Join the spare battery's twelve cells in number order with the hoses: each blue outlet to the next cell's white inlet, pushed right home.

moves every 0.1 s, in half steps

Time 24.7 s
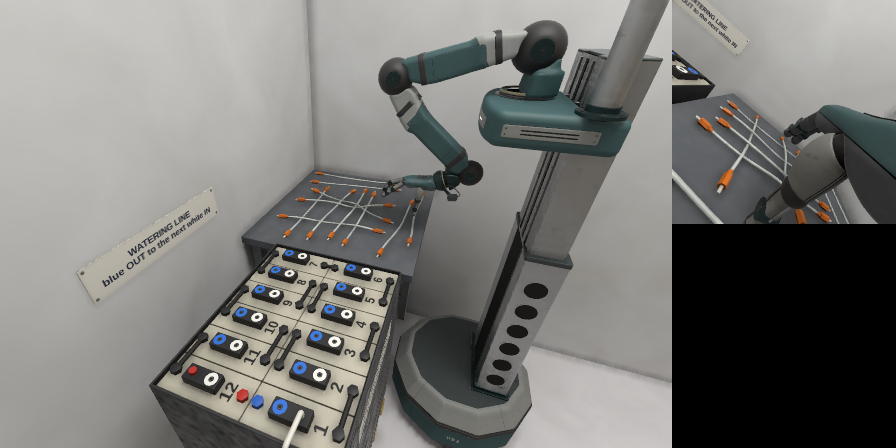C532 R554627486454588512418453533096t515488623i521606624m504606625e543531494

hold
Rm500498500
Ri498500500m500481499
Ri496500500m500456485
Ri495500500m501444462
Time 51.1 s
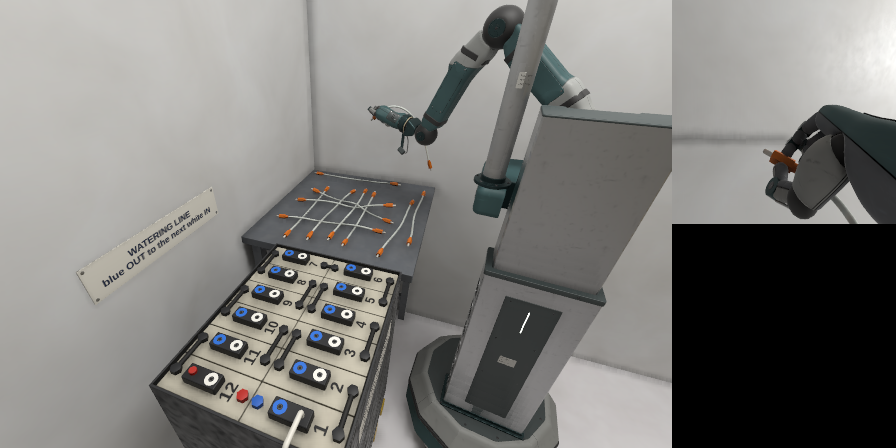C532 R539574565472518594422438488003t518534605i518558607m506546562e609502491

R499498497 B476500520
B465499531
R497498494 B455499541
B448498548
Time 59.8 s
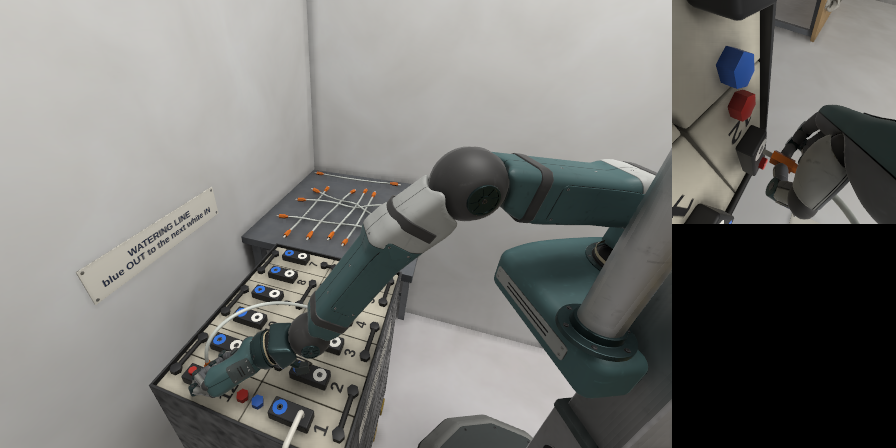C532 R435639345427545551442499418002t518534606i518558607m506545563e544543348

R500508500
R500508500
hold
hold
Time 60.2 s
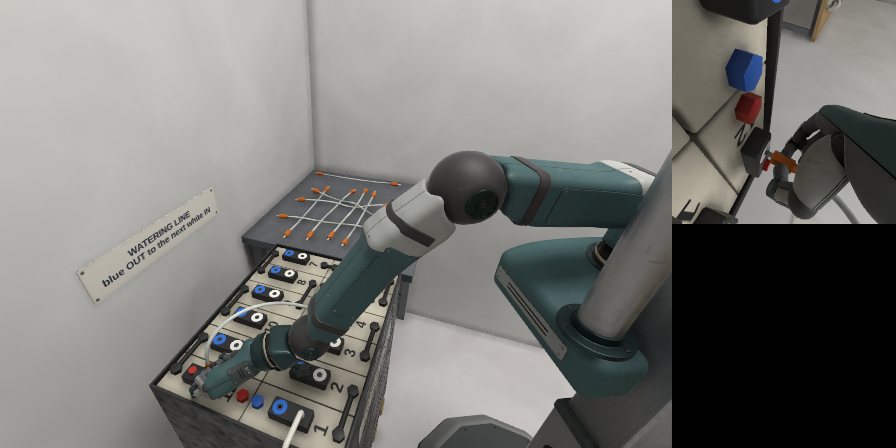C532 R435641345427545551442499418002t518534606i518558607m506545563e544545348

Rt501511493i503487492
Rt501514491i503485490
R500502500501500498500t502518489i504482487
R501502498507498492500t503520487i505480485
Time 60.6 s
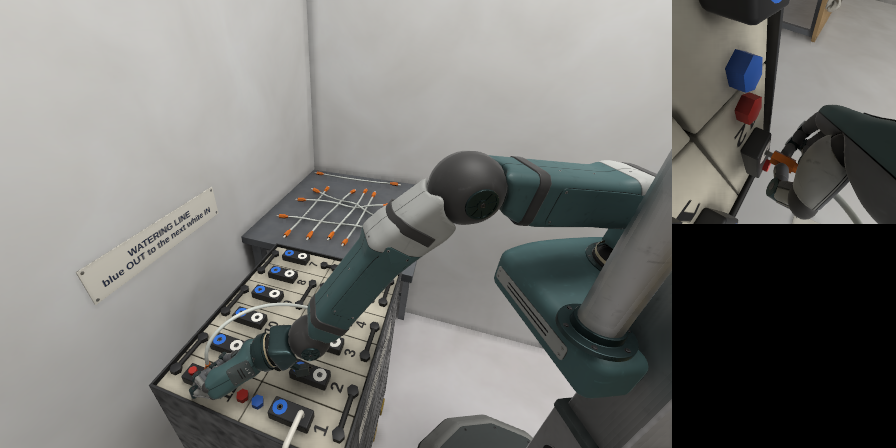C532 R435641345427545551442499418002t517534605i519558607m506545563e544545348

R500504496513494484500t503522485i505478483
R499506497
R501508498504498493500t503520487i505480485
R504512500t503522485i505478483
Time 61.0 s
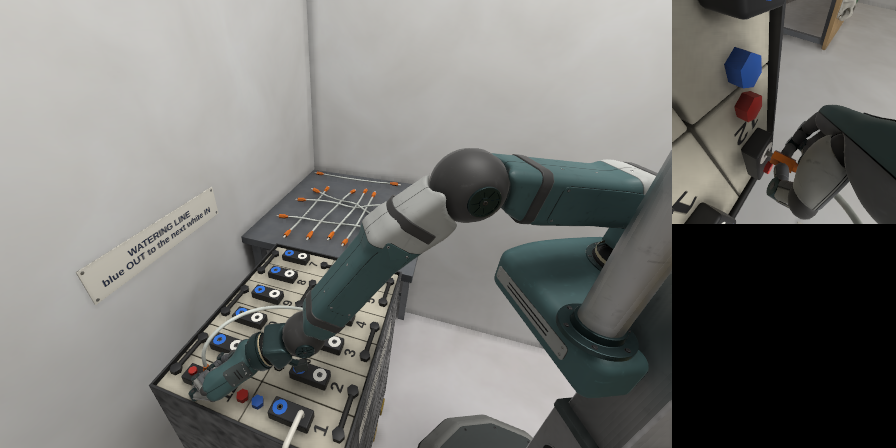C532 R435641345429548552445508417002t517535605i518558607m506545563e544544348

R506518501
R506522501
R507520504
R507522504
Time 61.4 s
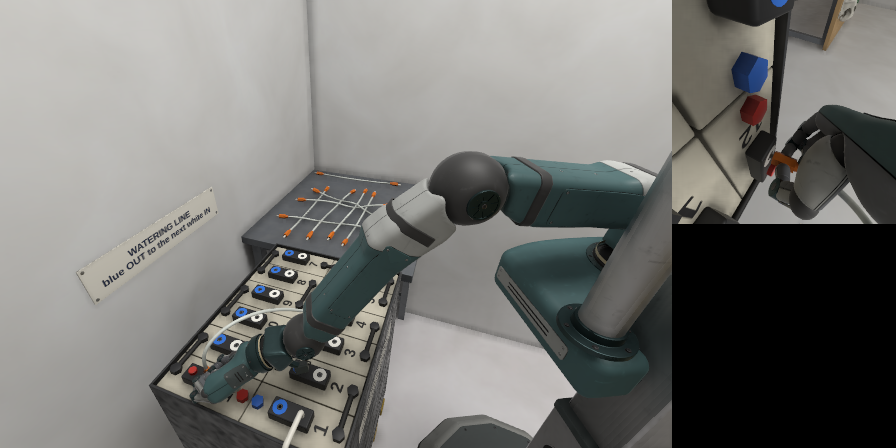C532 R435642345429548552445508417001t516535605i518558607m506545563e544545348

R507526504
R507526504501500498500
R508524502
R508522502
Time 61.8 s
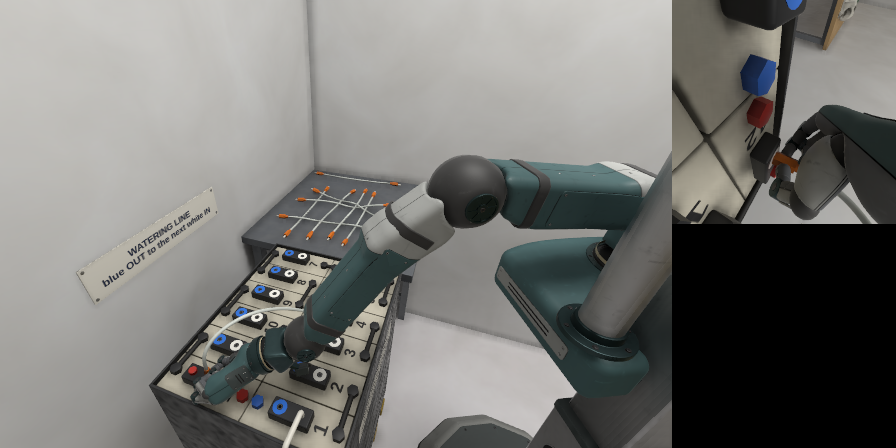C532 R435644345429547552444507417001t515536605i518558607m506545563e544546348

hold
hold
R504510502
R500500500
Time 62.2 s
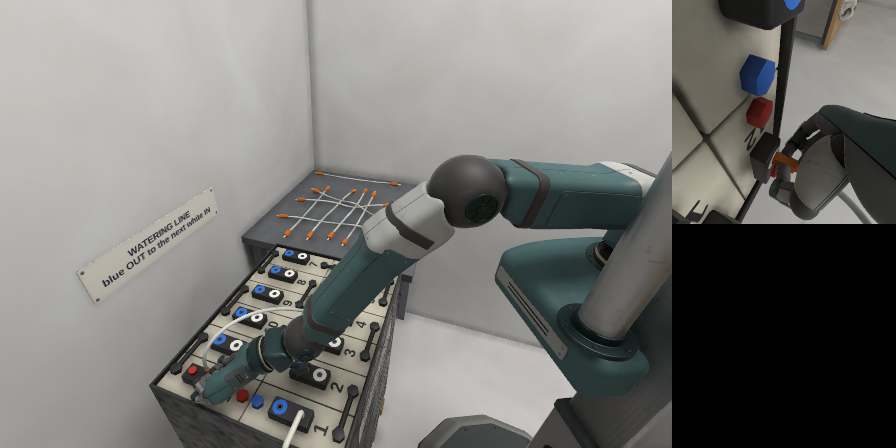C532 R435644345429548552444507417001t515536605i518558607m506545563e544546348

R500498500
hold
hold
R500500500500500500500
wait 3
Rt503514492i503485491
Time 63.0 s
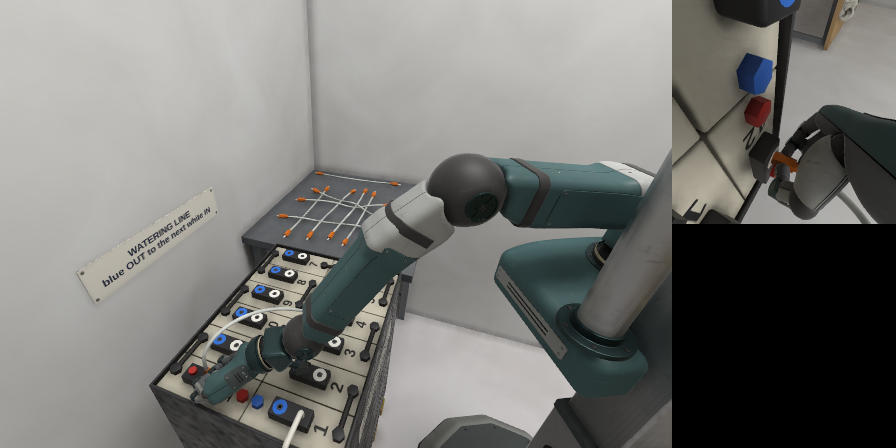C532 R435643345429548552445508417001t516535605i519558607m506545563e544545348

Rt500503499i500497499
Rt500498500i500501500
R500500500t500496501i500504500
Rt500493500i499508500m500500502
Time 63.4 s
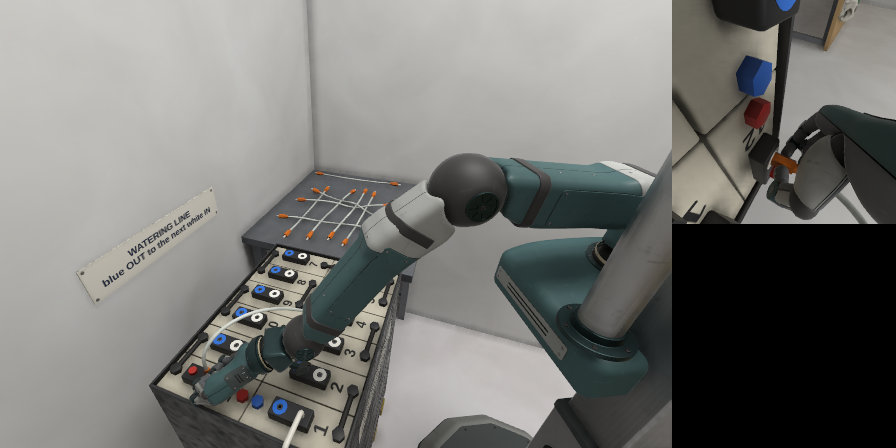C532 R435643344429548552445508417006t516532606i518561608m506545563e544545348

Rt501490500i499510500m500499506
Rt501491500i499507500
Rt501497500i500503500m500500506
R505494498498500499500m500500506
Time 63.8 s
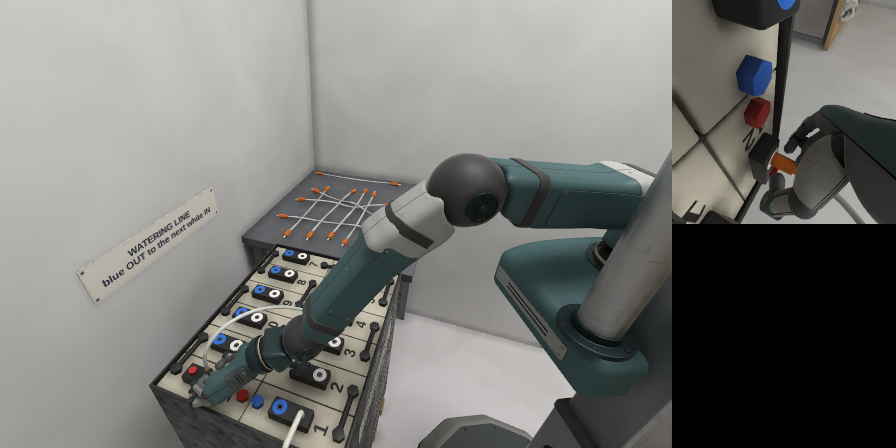C532 R435643344429548552445508417018t517524606i517569608m506544570e544545348

R519482494493504496500t500502500
R535466494485508490500m500500503
R549452497477512483500
R555444503474516481500m500500501
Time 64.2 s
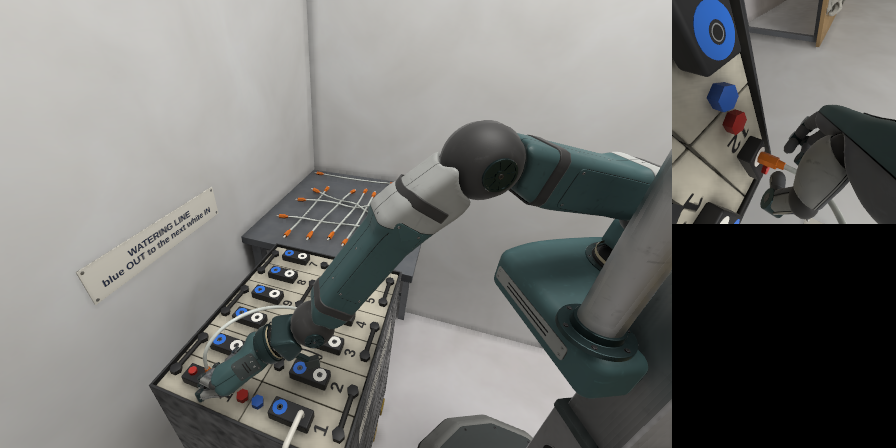C532 R443636343437560549440503420017t517525606i518569608m506544574e546535347

R556444510472520480500
R556446519472522480500
R556448523475524479500
R554450527475524479500
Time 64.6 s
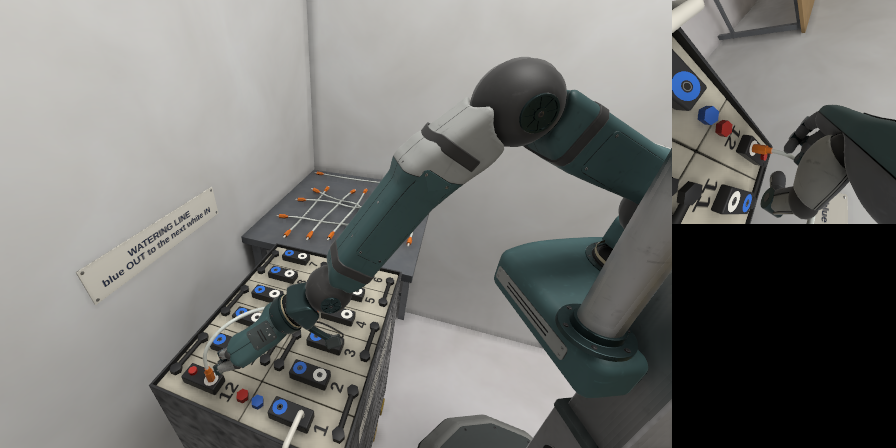C532 R455626347453576545429497430016t517525606i518569608m506544574e553518349

R552452530474526481500
R550456534476528482500
R550462538477528483500
R548468542477528483500
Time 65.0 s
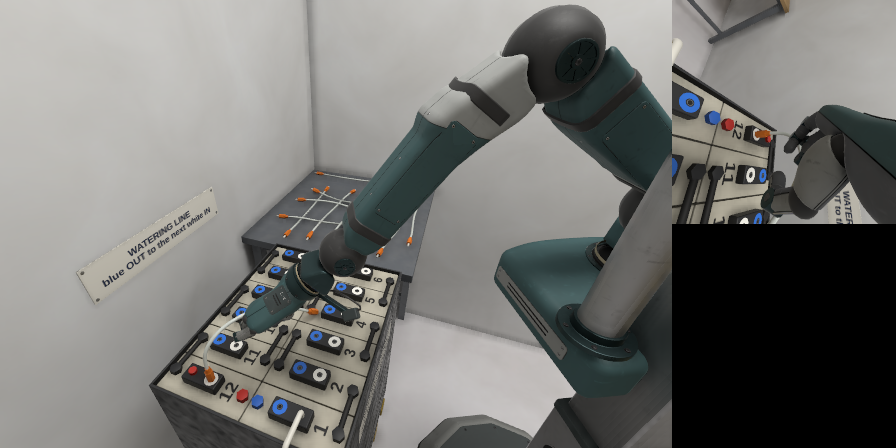C532 R466618353471588538416495446016t517525606i518569608m506544574e561506353

R546472545479530484500
R541478550479530484500
R537486554481532485500
R531494556483532486500
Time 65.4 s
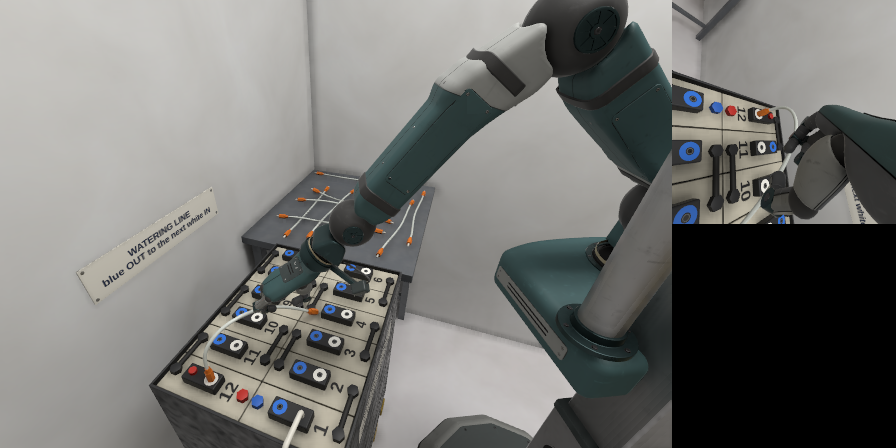C532 R475614362488595529406498466016t517525606i518569608m506544574e567499357

R528502558483532486500
R525510559482532488500
R519514561483534489500
R517520561483534489500
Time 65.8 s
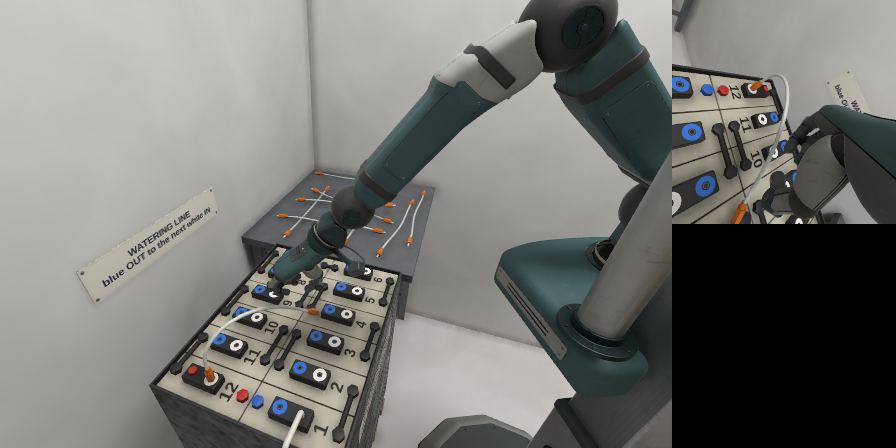C532 R480617373502598518401504489016t517525606i518569608m506544574e568499363

R515522560483534489500
R513524560485534490500
R513524560484534491500
R514522558484534491500
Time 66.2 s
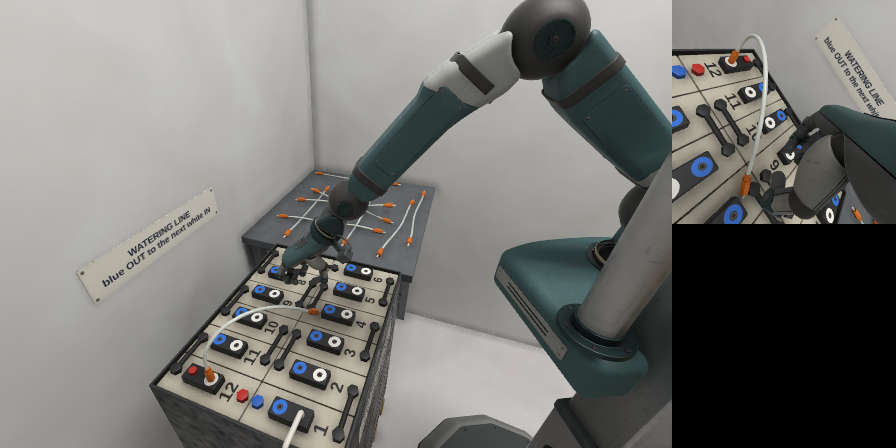C532 R484622385512599505401511512016t517525606i518569608m506544574e566502369

R516518554487532491500
R516514550489528492500
R517508541491522495500
R514504528495516497500
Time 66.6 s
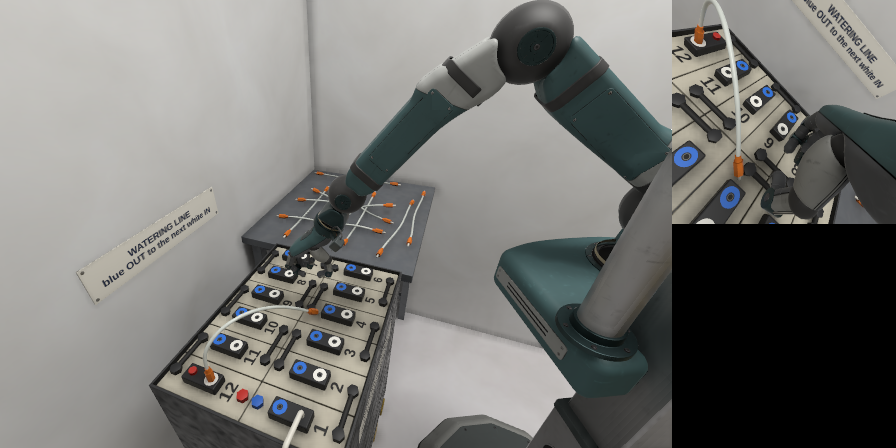C532 R487624393516599494406517529016t517525606i518569608m506544574e565504374

R510500515
hold
hold
hold
R503510499498506504500
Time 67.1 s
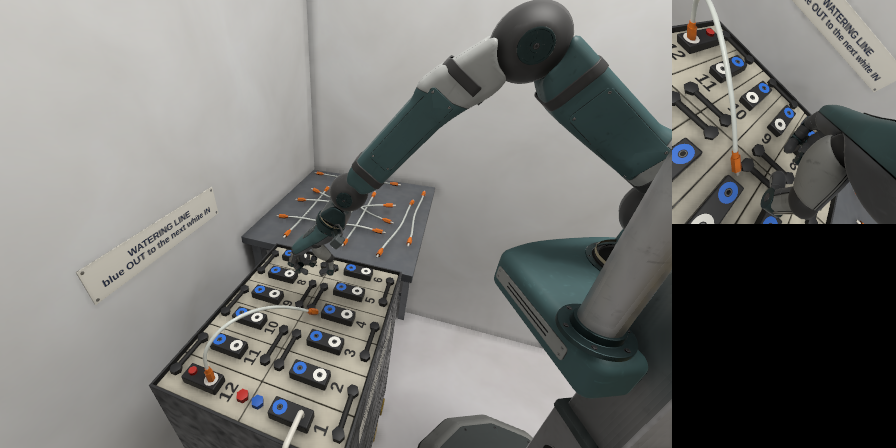C532 R488624394516598493407518531016t517525606i518569608m506544574e566504374

R505524498494514506500
R507536499492522511500
R507544499490526515500
R508548498488530518500
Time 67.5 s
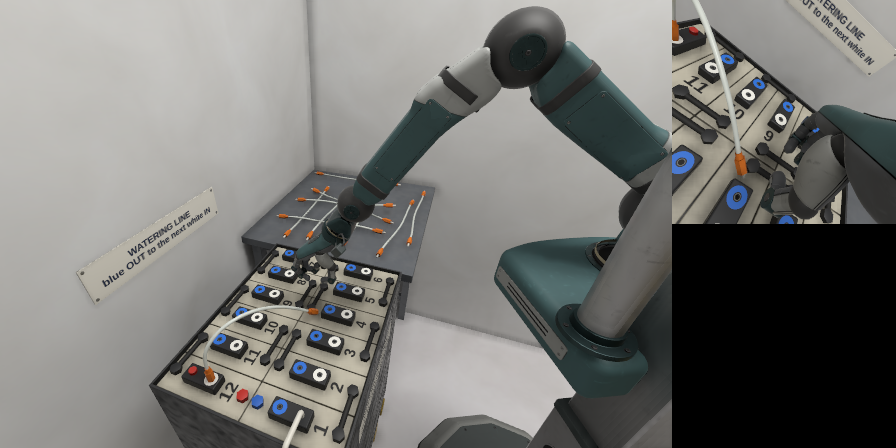C532 R488631394508599486411513543016t517525606i518569608m506544574e564506375

R506548497488528518500
R504544493489524517500
R500536491490520515500
R497526489492514511500
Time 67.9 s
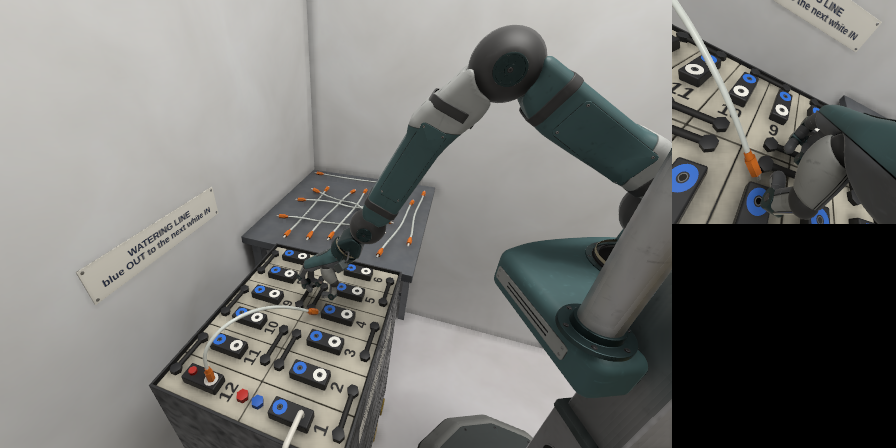C532 R488640392493597478418507557016t517525606i518569608m506544574e560511377

R497518489493510508500
hold
hold
R500500500
hold
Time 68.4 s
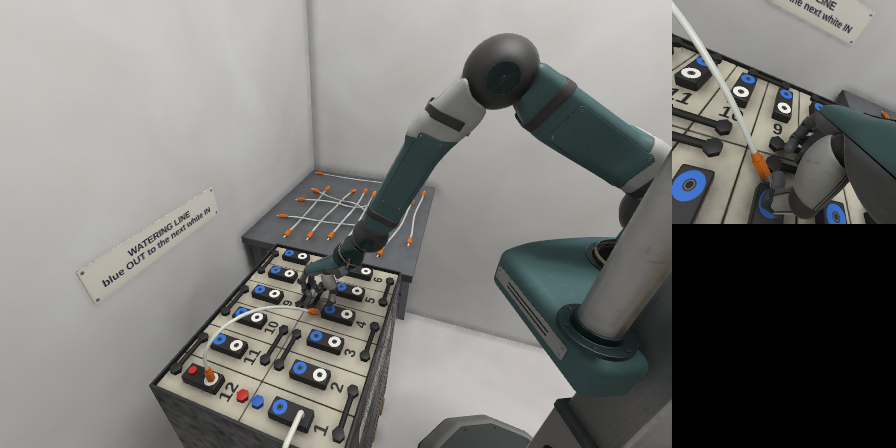C532 R488642391489596476421506561016t517525606i518569608m506544574e559513376

hold
hold
R496510491500498500500
R489522483500496500500
R486528479500496500500
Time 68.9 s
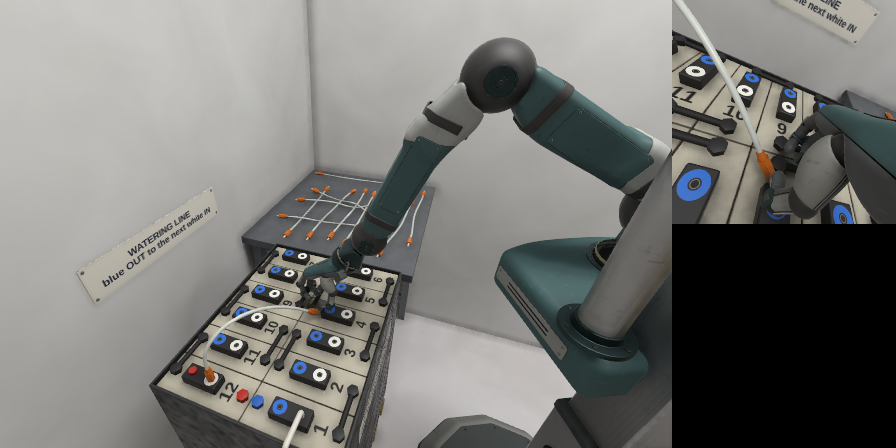C532 R487644389489596476420506560016t517525606i518569608m506544574e558515376

R487524482500496500500
R492516486
R496510491500498500500
hold
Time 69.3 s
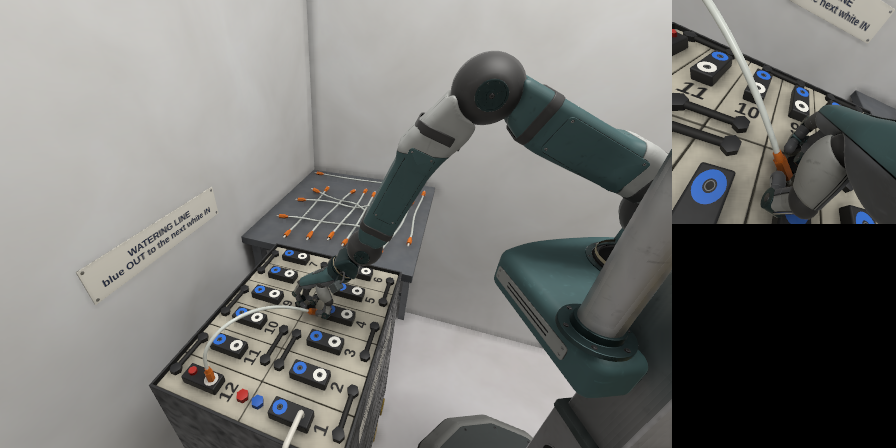C532 R485648386490596475419506558016t517525606i518569608m506544574e555518375

R499502497
hold
hold
Rt501505500i500495500
hold
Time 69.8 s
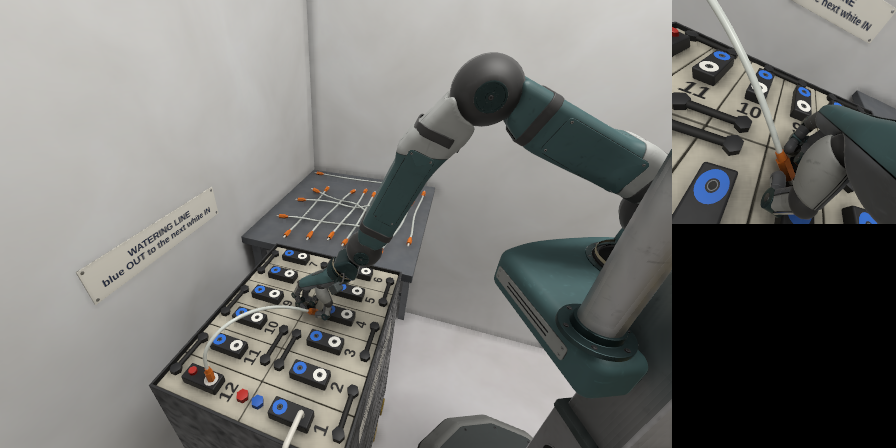C532 R484648386490596475419506558015t517526606i518568608m506544574e555519375

Ri500495500
Rt500502500i500495500
Rt500501500i501495500
Rt500501500i501495500
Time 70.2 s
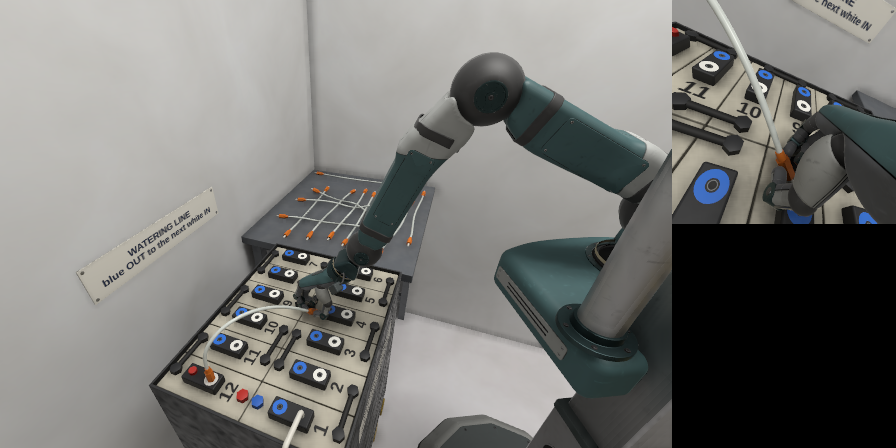C532 R485648386490596475419506558007t518530606i518562608m506544574e555519375

Rt500503500i501495500
Rt500504500i500495500
Rt500502500i500499500
Rt501509495i502491494m500500499
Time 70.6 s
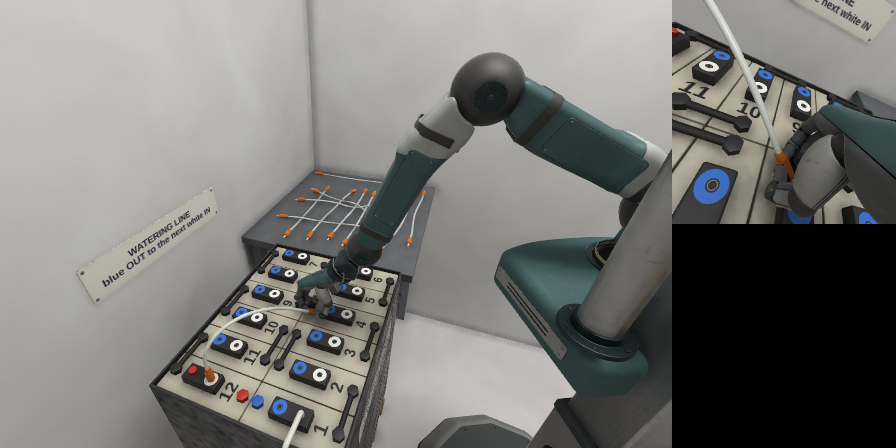C532 R485648386490596475419506558004t518532607i518558609m506544574e555519375

Rt502519489i504482487m500500497
Rt503525483i505477481
Ri505477482m500500497
R500494500t503525483i505476482m500500497
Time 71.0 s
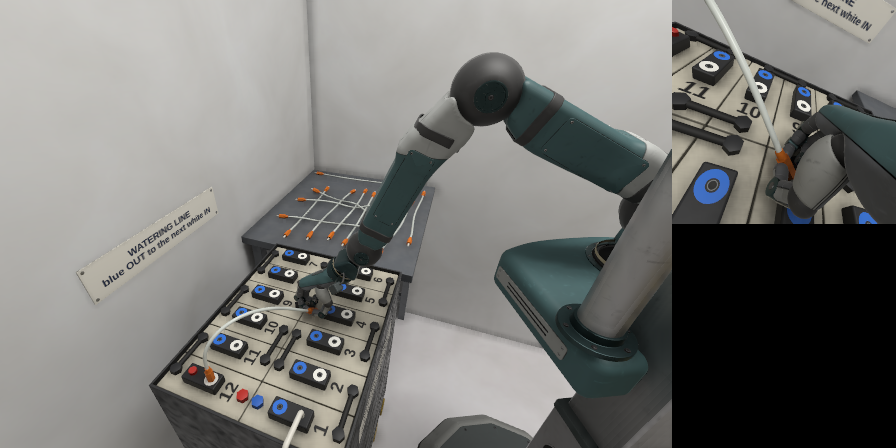C532 R485648386490596475419506558001t518535605i519557607m506544571e555519375

R500490500t503524484m500500497
R502486501m500500497
R502484501i506475481m500500497
hold
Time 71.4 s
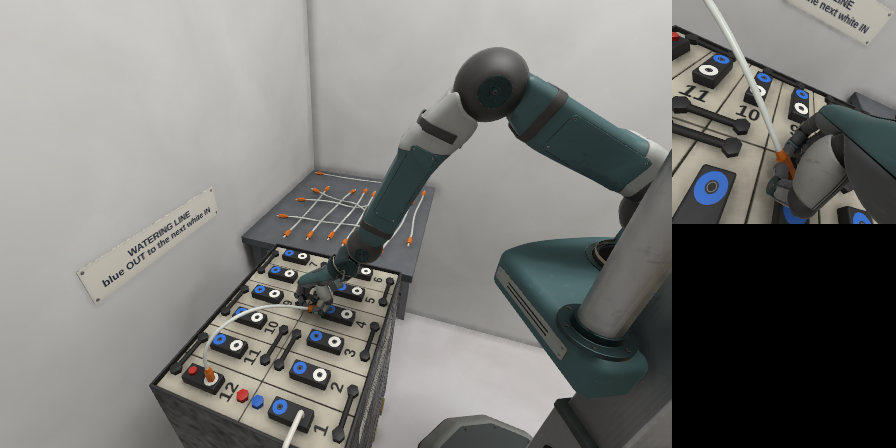C532 R485646386490596475419506558000t518535606i519557608m507544567e556517374

Ri506475480m500500497
R500500500
Rm500500497
R500496500499500502500
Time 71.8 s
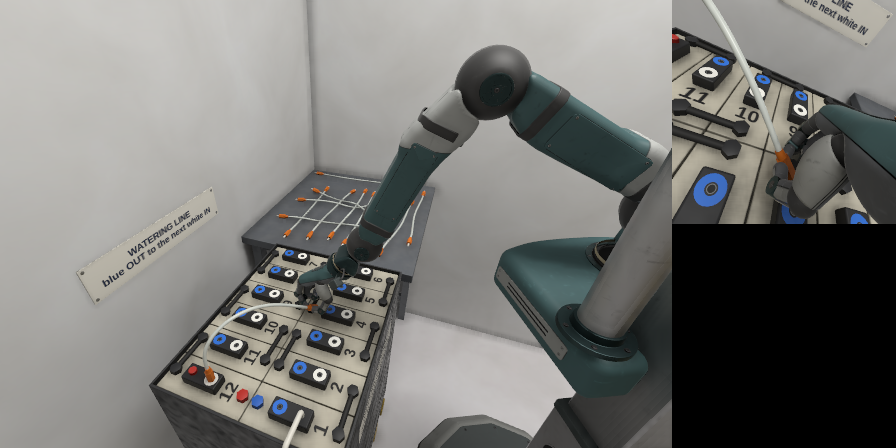C532 R485645386490596475419506558000t519535606i518557608m507544564e556516374

R496480498499504506500
R493460496495510513500
R478444490490516519500
R460436485487518525500
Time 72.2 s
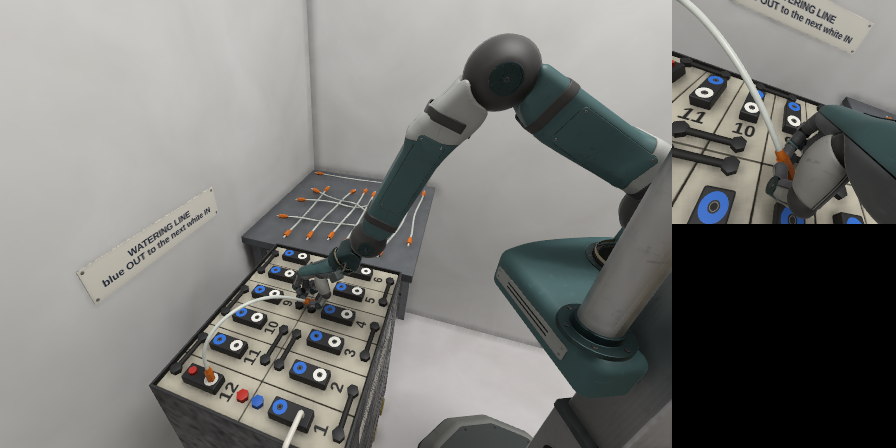C532 R482638385480594473422502563000t519535606i518557608m507544563e559512373

R441442479483518527500m500501499
R429454475482518529500
R422466471479516530500
R420476470478514531500
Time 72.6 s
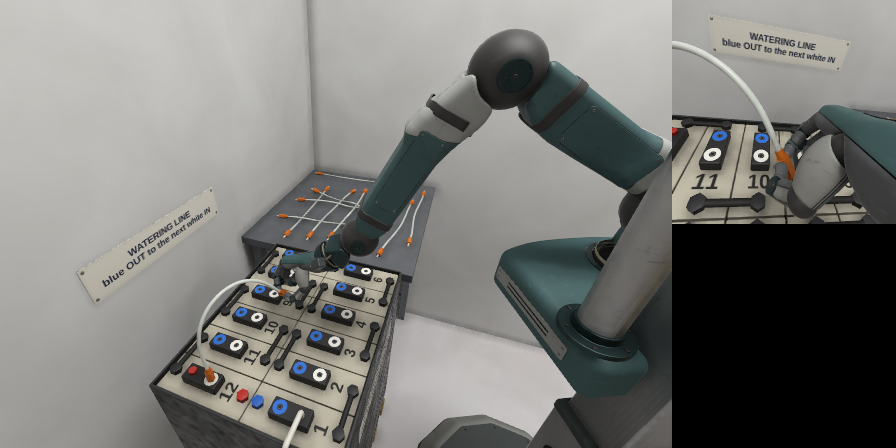C532 R468628380459584465431496572001t519535606i518557608m507545562e558512370

R419484470478514531500
R418492471477512531500
R418500471475510530500
R419508472475510530500
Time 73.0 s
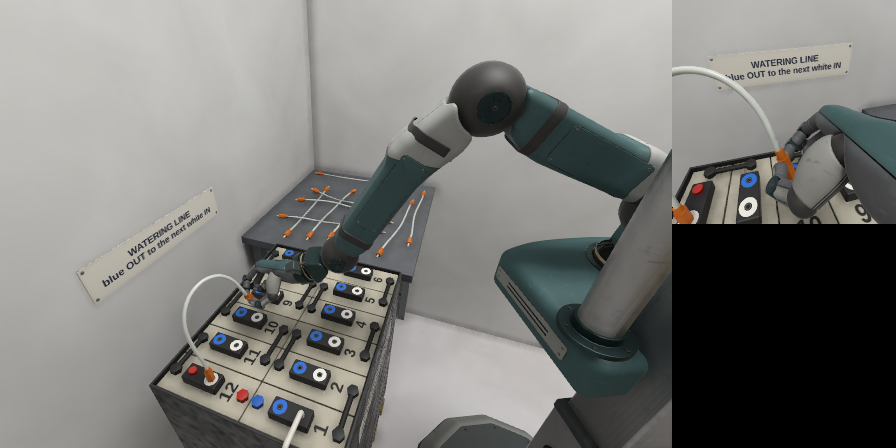C532 R450625373439567457438495579001t519535606i518557608m507545562e552522367

R421520473475508530500
R426530473474508527500
R442540480476506523500
R461544488481506519500
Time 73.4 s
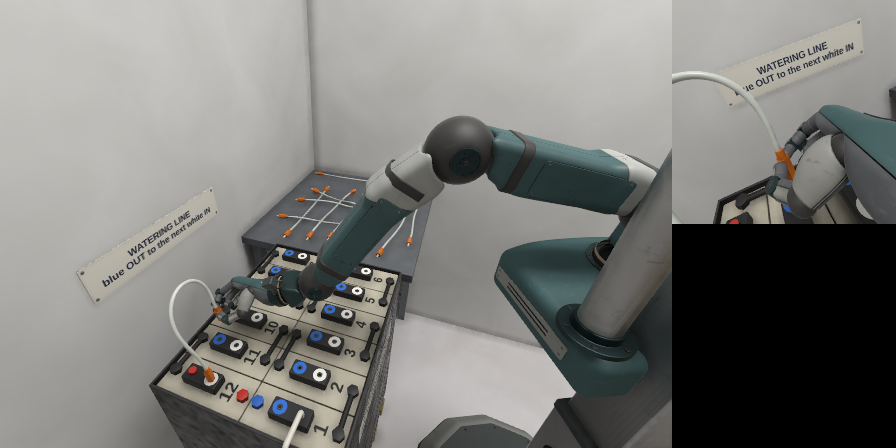C532 R434630368426546451444498583001t519535606i518557608m507545562e545540365

R480538496488504514500
R493530501493502510500
R499516502495502504500
hold
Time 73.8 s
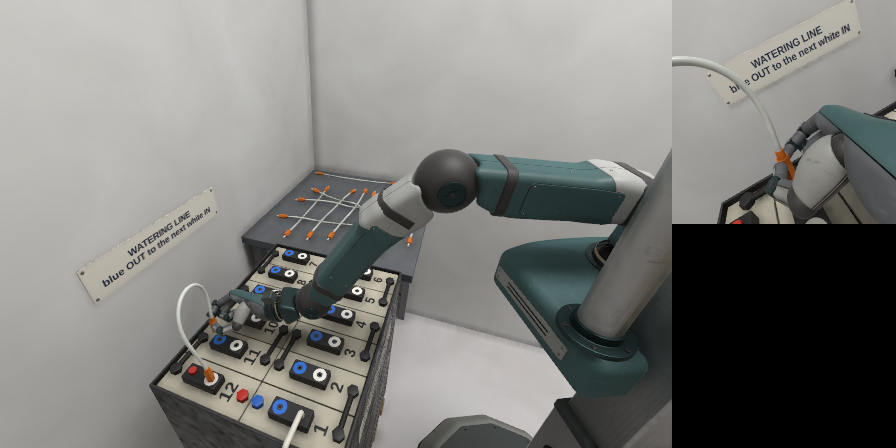C532 R431636367422537449445500584001t519535606i518557608m507545562e543550364

hold
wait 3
R499500502
hold
hold
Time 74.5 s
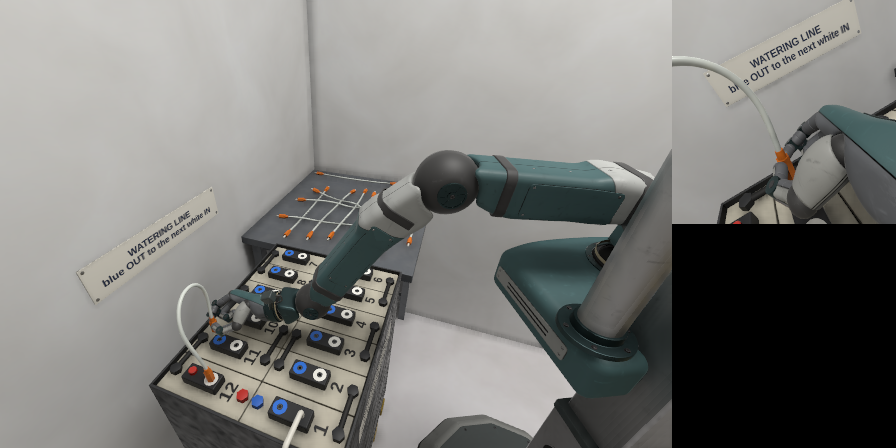C532 R431636367422537449445500584001t519535606i518557608m507545562e543550364

hold
R503500499505498503500
R506500497509496505500
R508502493513496505500
R508502493513496505500
